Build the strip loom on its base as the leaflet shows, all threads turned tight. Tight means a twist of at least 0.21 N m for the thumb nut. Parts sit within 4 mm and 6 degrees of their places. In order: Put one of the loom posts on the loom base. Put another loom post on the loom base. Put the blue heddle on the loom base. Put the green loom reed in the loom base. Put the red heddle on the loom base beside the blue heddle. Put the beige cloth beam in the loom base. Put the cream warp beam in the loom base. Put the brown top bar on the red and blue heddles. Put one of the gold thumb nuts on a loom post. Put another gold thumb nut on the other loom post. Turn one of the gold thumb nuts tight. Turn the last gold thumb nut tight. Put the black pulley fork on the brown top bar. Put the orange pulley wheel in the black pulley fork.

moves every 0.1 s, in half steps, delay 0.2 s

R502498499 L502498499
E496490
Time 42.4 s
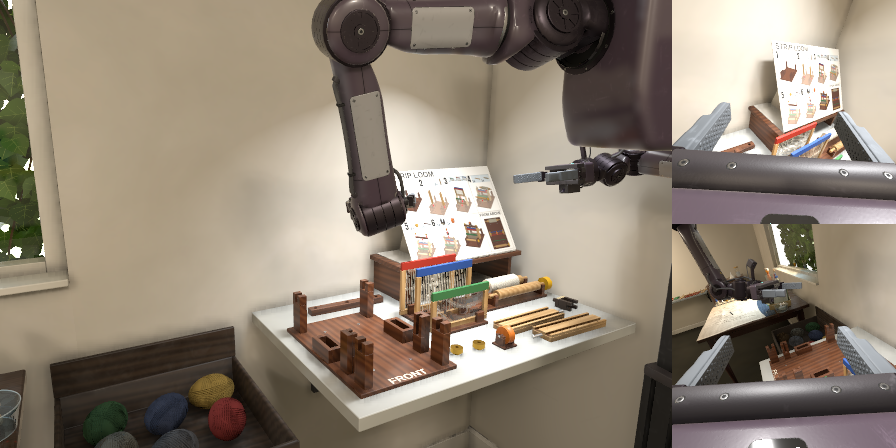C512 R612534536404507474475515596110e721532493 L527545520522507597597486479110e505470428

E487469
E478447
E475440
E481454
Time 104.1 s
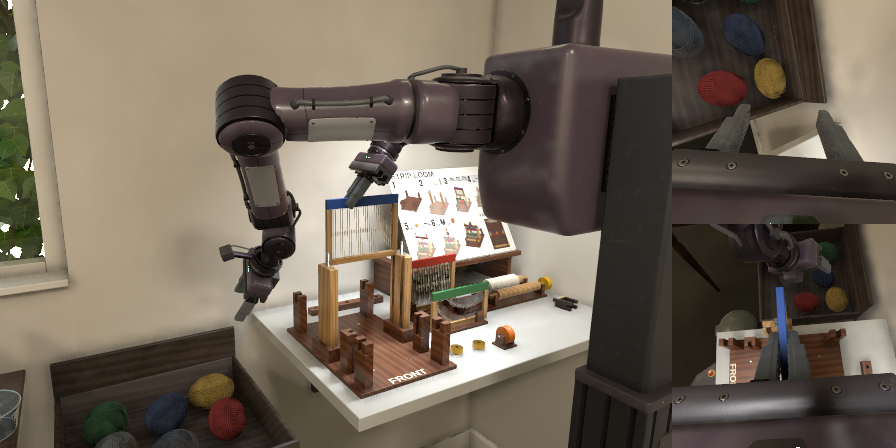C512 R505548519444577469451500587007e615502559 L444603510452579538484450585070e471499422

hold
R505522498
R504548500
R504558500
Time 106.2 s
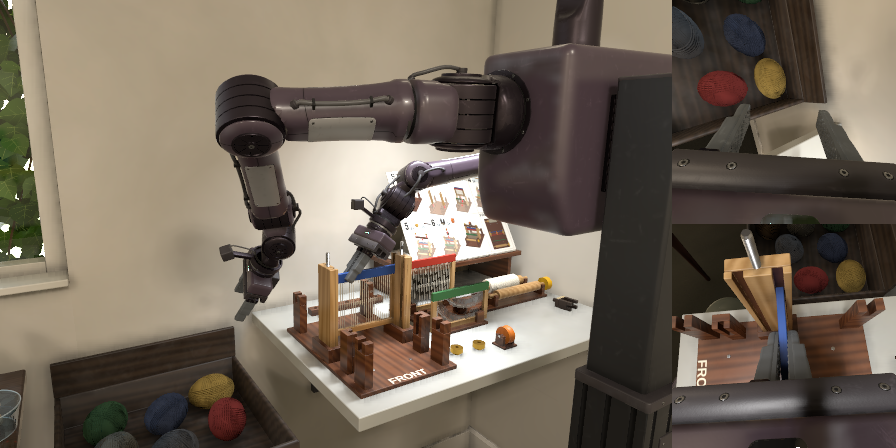C512 R505591519444577468451500587007e616522555 L444603510452579538484450585070e471499422

hold
hold
hold
hold
hold
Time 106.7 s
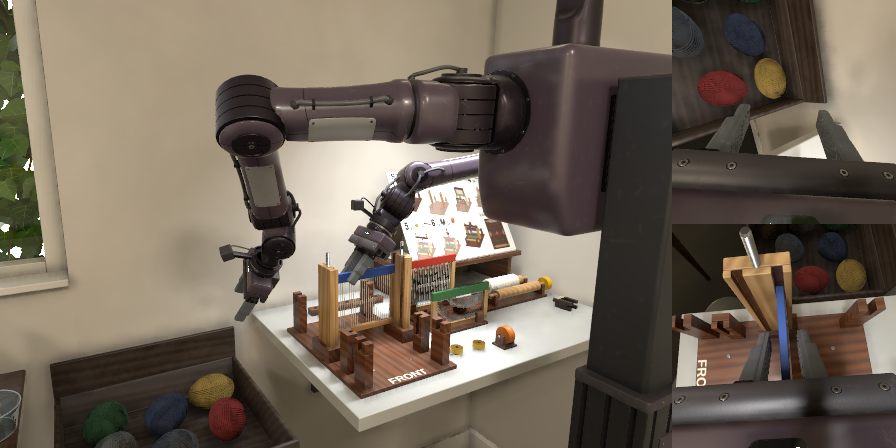C512 R505592519445577468451500587034e616523554 L444603510452579538484450585070e471499422

hold
R508484501
R515462506
R526444516
R539438526
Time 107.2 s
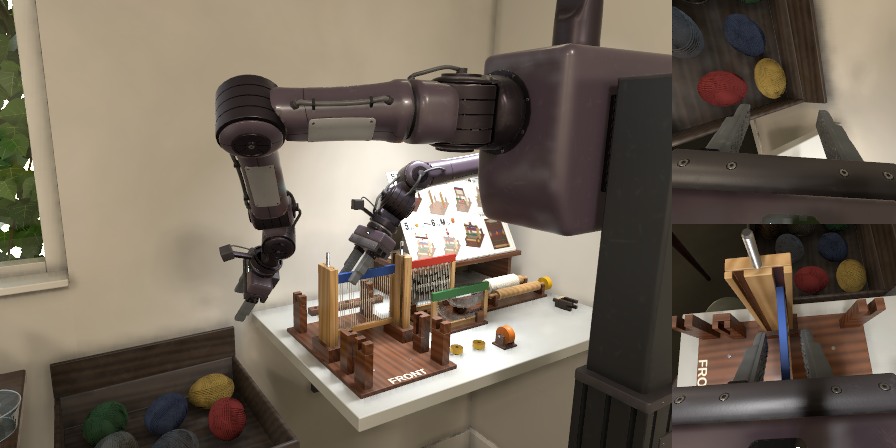C512 R506589519444577468451500587034e618521556 L444603510452579538484450585070e471499422

R551434538
R562432544498500499500
R567430546
R571432548
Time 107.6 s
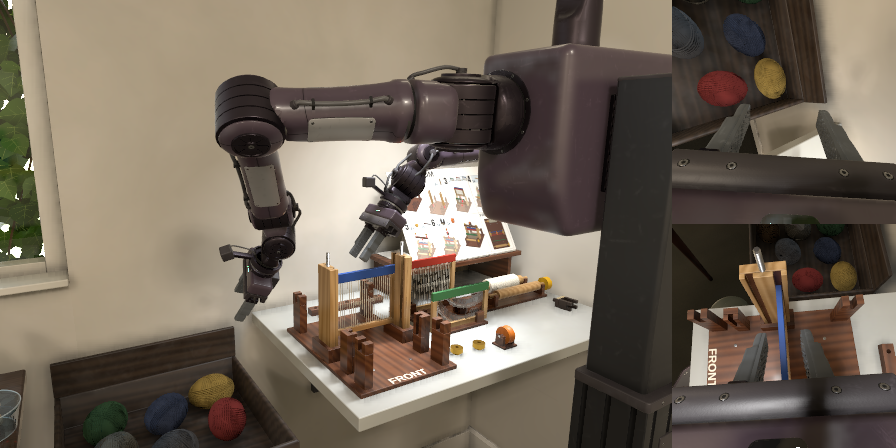C512 R515575526444577469451500587034e629514561 L444603510452579538484450585070e471499422

R576436546
R580444546
R587456546
R594474545
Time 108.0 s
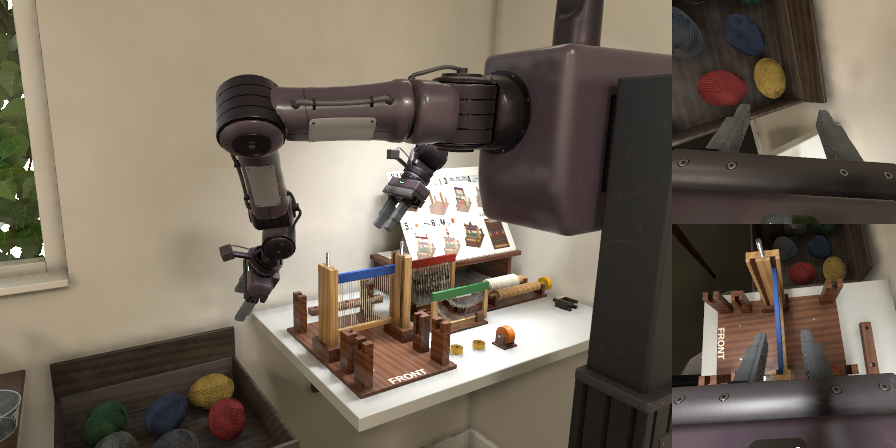C512 R531561537444577468451500587034e646507564 L444603510452579538484450585070e471499422

R596498540
R594526534
R588550527
R580570517
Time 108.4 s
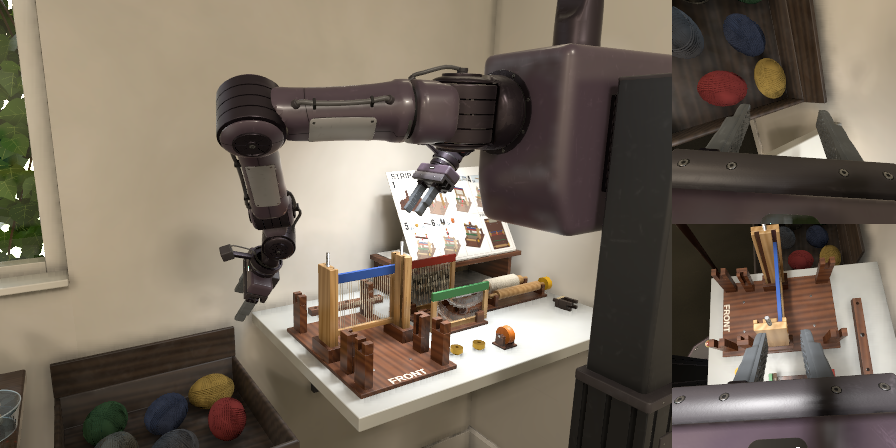C512 R551558546444577468451500587034e667505560 L444603510452579538484450585070e471499422

R570580511
R562586507
R557592503502500501500
R553594499
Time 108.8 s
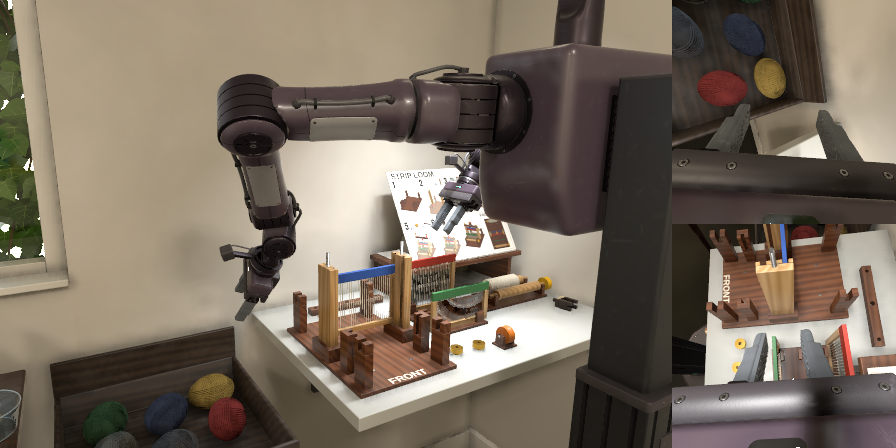C512 R568574550445577468451501587034e680509554 L444603510452579538484450585070e471499422

R546584498
R536564498
R519544497
R504528495
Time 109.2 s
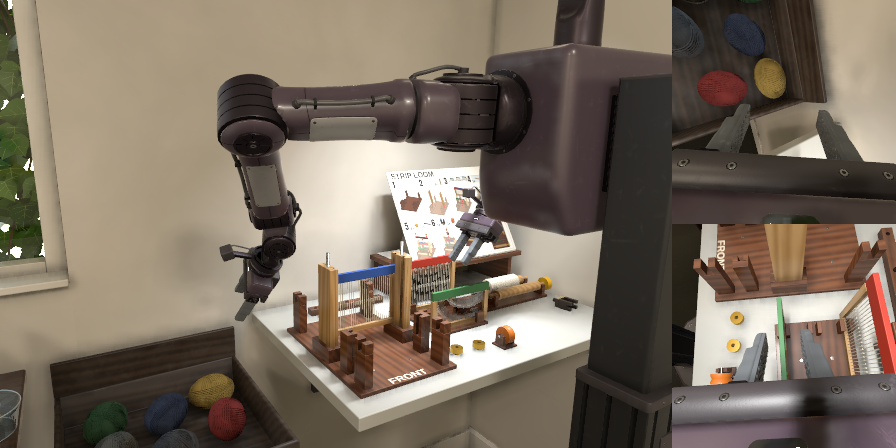C512 R579594551444577469451500587034e685513550 L444603510452579538484450585070e471499422

R498516495
hold
hold
hold
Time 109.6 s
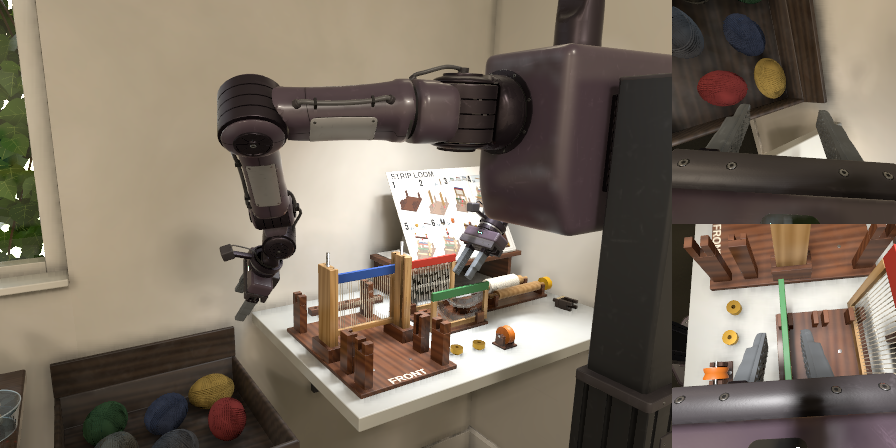C512 R579599550444577469451500587034e684515550 L444603510452579538484450585070e471499422

hold
hold
R500498500
hold
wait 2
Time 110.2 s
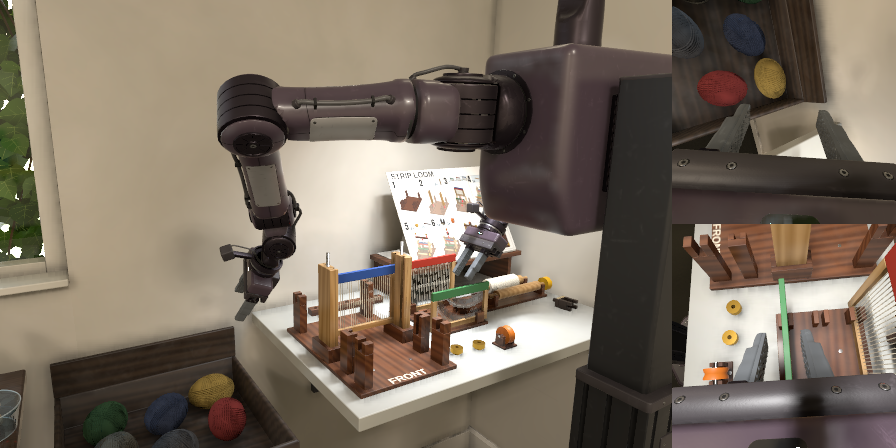C512 R579599550444577469451500587034e684515550 L444603510452579538484450585070e471499422

R492516492
R483534488e476514511
R483542488
R486540492
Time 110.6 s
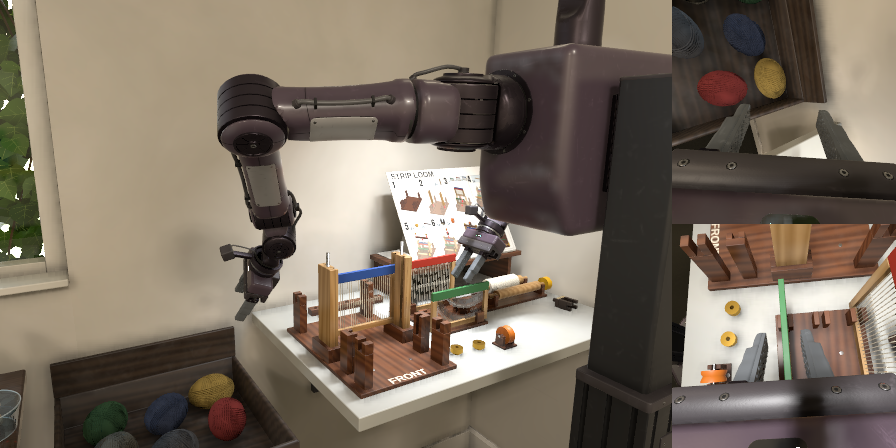C512 R577604549444577469451500587034e681517551 L444603510452579538484450585070e471499422

R491534492
R494524493
hold
R502502496
